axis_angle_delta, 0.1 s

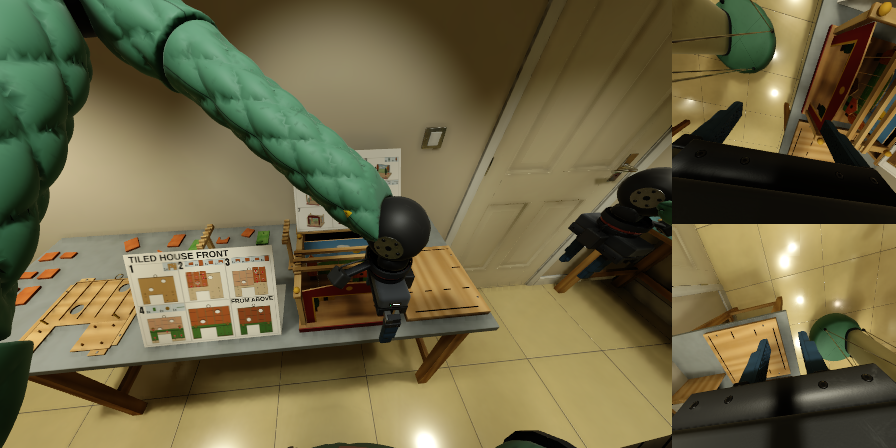R 434 -622 292, 0 0 -100, -100 0 0, 40. L 366 -117 309, 1 0 -100, 100 0 1, 110. Base. Camera 142 -15 723, 76 -7 -65, -9 -100 0

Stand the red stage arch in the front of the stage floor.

right position: 0.0 0.0 0.0; rotation: -0.98 0.17 0.07 0.1
left position: -1.9 0.0 0.5; rotation: 0.20 0.98 -0.03 0.3
base: 0.0 0.0 0.0
